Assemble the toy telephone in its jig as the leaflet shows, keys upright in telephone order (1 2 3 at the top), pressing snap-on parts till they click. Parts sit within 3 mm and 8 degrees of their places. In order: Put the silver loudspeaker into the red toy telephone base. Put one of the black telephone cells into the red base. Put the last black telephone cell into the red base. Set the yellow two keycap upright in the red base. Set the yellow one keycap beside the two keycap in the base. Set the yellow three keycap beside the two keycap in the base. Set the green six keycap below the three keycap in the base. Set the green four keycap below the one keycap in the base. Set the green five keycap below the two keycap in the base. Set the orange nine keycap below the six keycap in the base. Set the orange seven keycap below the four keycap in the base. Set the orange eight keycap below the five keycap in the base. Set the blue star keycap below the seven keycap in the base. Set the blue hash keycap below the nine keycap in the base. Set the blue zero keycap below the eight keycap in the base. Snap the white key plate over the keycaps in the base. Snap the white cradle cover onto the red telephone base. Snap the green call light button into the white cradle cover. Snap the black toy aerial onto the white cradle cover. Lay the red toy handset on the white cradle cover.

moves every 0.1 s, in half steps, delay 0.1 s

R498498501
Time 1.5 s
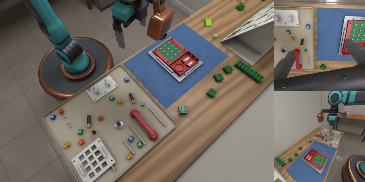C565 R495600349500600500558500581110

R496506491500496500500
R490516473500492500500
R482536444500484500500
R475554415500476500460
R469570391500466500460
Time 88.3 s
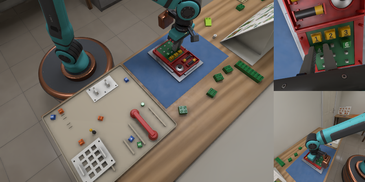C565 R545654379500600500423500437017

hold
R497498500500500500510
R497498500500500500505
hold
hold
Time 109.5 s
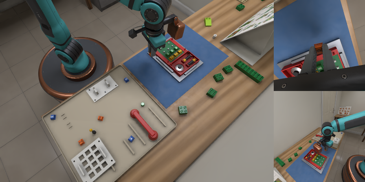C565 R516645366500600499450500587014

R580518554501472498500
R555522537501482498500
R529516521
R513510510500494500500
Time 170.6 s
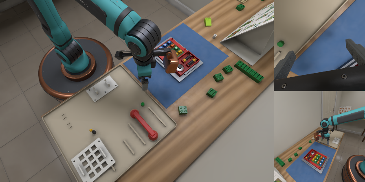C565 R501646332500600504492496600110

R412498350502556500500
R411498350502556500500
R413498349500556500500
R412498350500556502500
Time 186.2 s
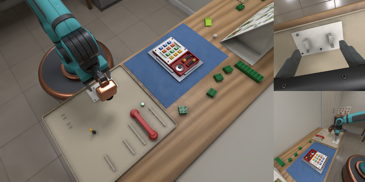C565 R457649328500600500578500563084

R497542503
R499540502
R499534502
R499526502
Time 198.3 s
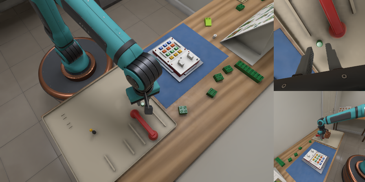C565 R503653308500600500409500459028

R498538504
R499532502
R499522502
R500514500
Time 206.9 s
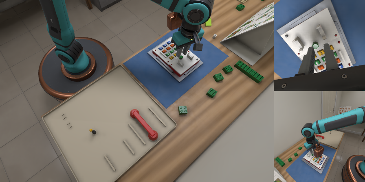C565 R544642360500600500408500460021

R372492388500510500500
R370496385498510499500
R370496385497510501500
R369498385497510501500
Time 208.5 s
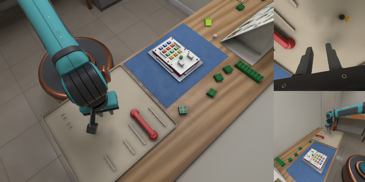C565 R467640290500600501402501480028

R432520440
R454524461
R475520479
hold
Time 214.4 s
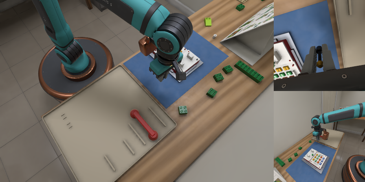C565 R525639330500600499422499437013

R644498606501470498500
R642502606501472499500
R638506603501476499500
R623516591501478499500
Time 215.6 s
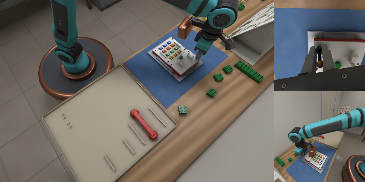C565 R567647361500600500441500419013

hold
hold
hold
R496496498
R495496496
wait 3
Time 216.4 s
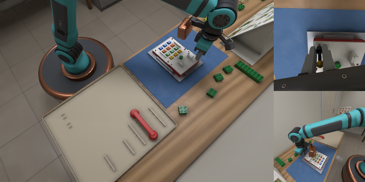C565 R566647361500600500441500419013

hold
R497506500498500501500
R497514500497500502500
R497520500
R497518500497500502500
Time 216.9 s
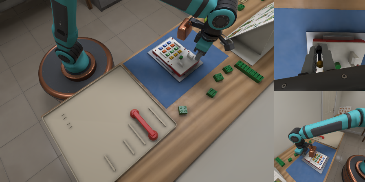C565 R566649360499600499441499419013

R497514500
R497510500
hold
hold
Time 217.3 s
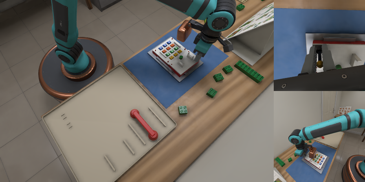C565 R566651360499600498441498419013

hold
R497504500
R497506500
R497510500
R497512500
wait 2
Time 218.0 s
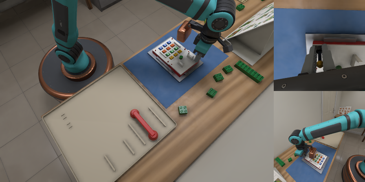C565 R567652360499600498441498419013

hold
hold
R497506500
R497502500
R497496500
R497492500
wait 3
R497496500
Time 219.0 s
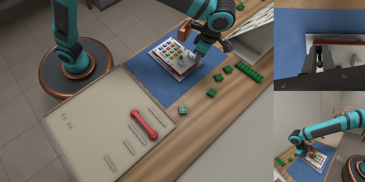C565 R567652360498600498441498419013

R497500500500500500510
R497500500500500500506
hold
R497498500
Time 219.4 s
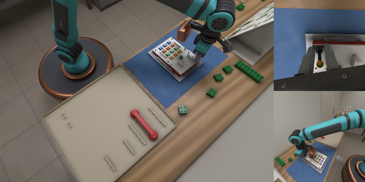C565 R566652360499600498441498419019

hold
hold
R497476500
R497452500
R497416500
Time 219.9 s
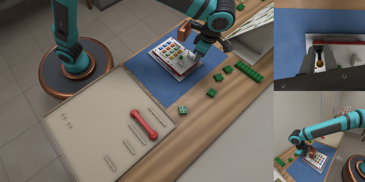C565 R566651360498600498441498419019

R492394496500504500500
R469400471500532500500
R440426445500564500500
R417458423502590499500
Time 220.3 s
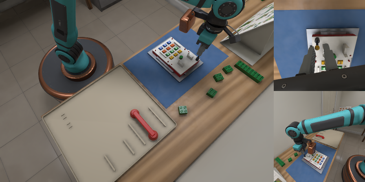C565 R565637359498600498436498424019

R408478416501602499515
R408490416501606498500
R410494417500606500500
R413496419500608500500
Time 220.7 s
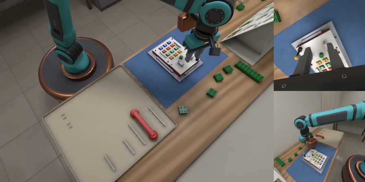C565 R551633346499600500406499467034

R418496422498608499500
R419498424498608500500
R422498424498606500500
R422496424500606500500
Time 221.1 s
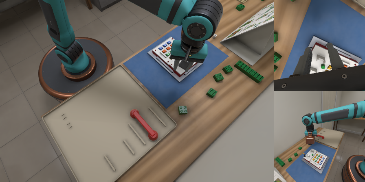C565 R539633334499600501403499524034

R425498426500608500500
R427498425499608498500
R426498425497608499500
R426496421497608500500
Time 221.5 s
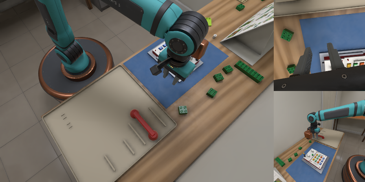C565 R527633322500600502432499573034

R427496421497606500500
R430498418497606501500
R431498414497606501500
R434498410498608500500
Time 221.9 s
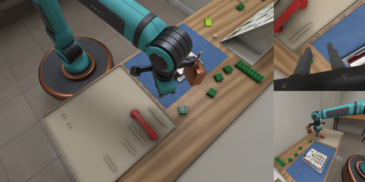C565 R516633310500600501483499599034

R439502404498608500500
R443518403498608500500
R451540406498606500500
R463564426498598501500
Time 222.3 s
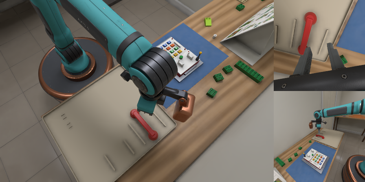C565 R507634295501600501540499592034

R476578450498584501500
R487576475498558501500
R493560490499532501500
R496536499
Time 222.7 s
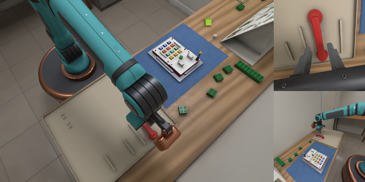C565 R503646286500600500575500566034

hold
hold
R500500503
hold
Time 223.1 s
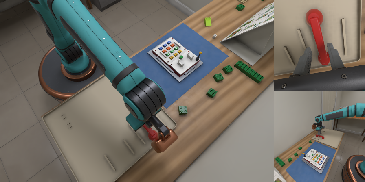C565 R503649286500600500577500564034

hold
hold
hold
R500498503
R502498504
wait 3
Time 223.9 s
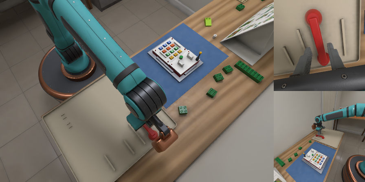C565 R503649286500600500577500564034

hold
R497512503
R497526503
R497534503
R499534502
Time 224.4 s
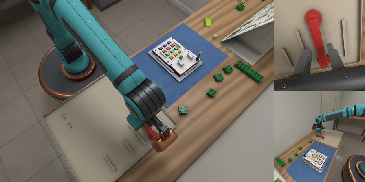C565 R503652287500600500577500564034

R499528502
R499522502
R499516502
R499510502
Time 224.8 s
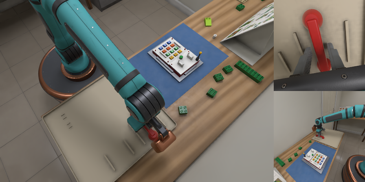C565 R503657286500600500577500564034

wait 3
R500498503
hold
hold
R499498502500502500466
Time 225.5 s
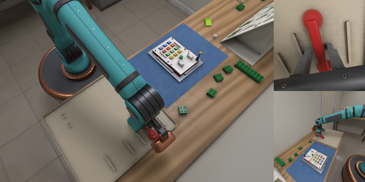C565 R503658287500600500577500564034

hold
hold
R499498502500500500500
hold
hold
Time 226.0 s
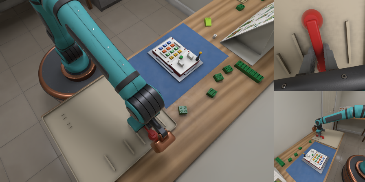C565 R503658286500600500577500563019

R499484502
R499462502
R499428502
R500390503
R508370519500488500500
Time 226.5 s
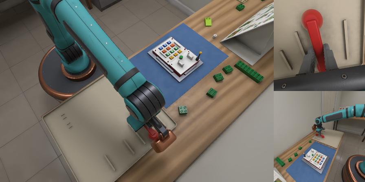C565 R503652286500600500577500563019

R522366549500468500500
R537388586500446500500
R555422621500430500500
R568458642500420500500
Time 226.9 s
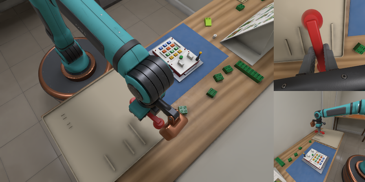C565 R507633294500600500565500576019

R576480654502414499500
R582492656502410499500
R585498655502406499500
R593498651502406499500
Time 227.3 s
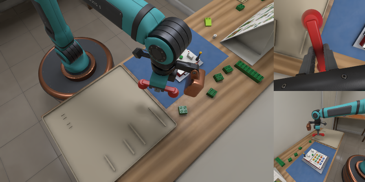C565 R518630317500600499525501597019

R599500646502406500500
R606500640502408500500
R613500636502412500500
R614506628502418498500
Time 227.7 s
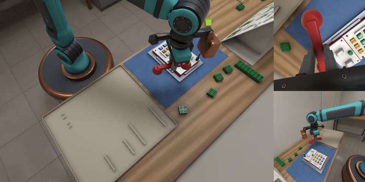C565 R534630339499600499475500597019

R611518620503424499500
R591538596503440499500
R557560561501462498500
R527570531
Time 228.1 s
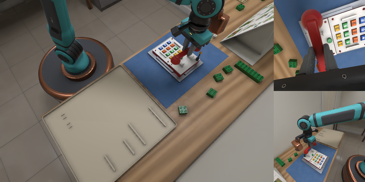C565 R550633356499600500440500580019

R507564511
R500546503
hold
hold
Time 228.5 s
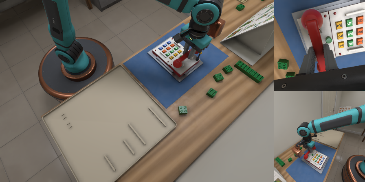C565 R552642359500600500437500577019

hold
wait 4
R497496497
hold
hold
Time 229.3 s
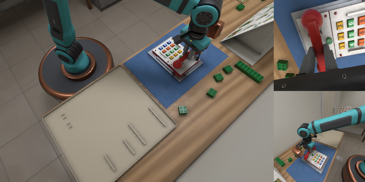C565 R552643359500600500437500577019

R497506497
R495514496500498500500
R495520496
R497520497
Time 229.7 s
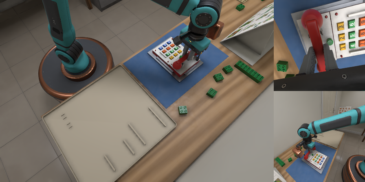C565 R552645358500600500436500577019

R498516499
R498512499
R497508500
R497504500
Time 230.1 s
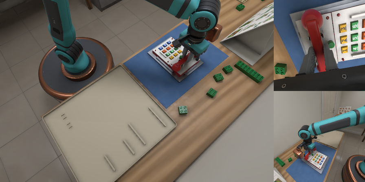C565 R552648358500600500436500577019

R497502500
hold
hold
hold
R497498500500500500510
